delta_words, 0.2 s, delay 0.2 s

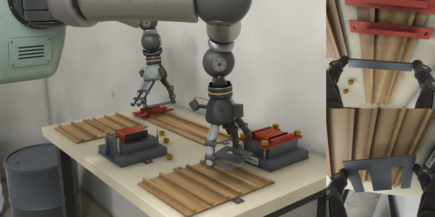R 141 397 1000, 6 100 1, 60 -4 80, 113, tips 0 -67 146, 23 100 131, 0 64 148, -23 102 129. L -30 406 1562, 9 99 -15, 82 1 57, 113, tips 0 67 146, 23 -102 130, 0 -64 147, -23 -102 130. Base. Camera 470, -1 27 96, 100 3 0

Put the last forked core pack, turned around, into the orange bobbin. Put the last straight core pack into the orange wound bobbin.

R left 45 up 5 away 28 tipnear 1 ccw 38 tipright 2 close 14t500540501i500504496m500440493r500500500 L left 38 up 14 near 55 tipaway 0 close 15t500458500i500500500m500561492r500499500
